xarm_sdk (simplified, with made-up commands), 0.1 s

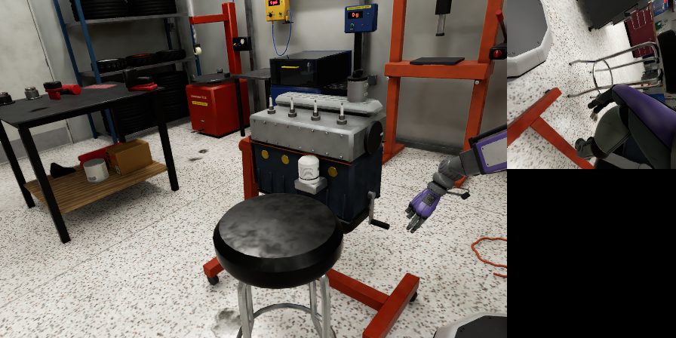R 76 -460 557, 5 -45 -89, 89 42 -16, 60, tips 15 10 122, 24 85 123, 6 85 123, -9 31 79, -18 32 71. Camera 941 360 1300, -28 -87 -40, -94 34 -9
arm.set_servo_cartesian([75.9, -459.8, 557.2, -169.8, 24.7, 119.6])
arm.set_gripper_position(545)
arm.move_thumb(15.0, 10.1, 121.9)
arm.move_index(23.8, 85.0, 123.3)
arm.move_middle(6.5, 84.6, 123.0)
arm.move_ring(-8.9, 31.4, 79.4)
arm.move_little(-18.2, 32.1, 70.6)

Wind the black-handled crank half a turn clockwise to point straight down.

arm.set_servo_cartesian([74.8, -458.3, 560.1, -169.8, 24.6, 119.6])
arm.set_gripper_position(543)
arm.move_thumb(15.0, 9.9, 121.9)
arm.move_index(23.7, 84.6, 123.2)
arm.move_middle(6.5, 84.8, 123.0)
arm.move_ring(-8.9, 31.0, 78.0)
arm.move_little(-18.1, 32.9, 71.3)
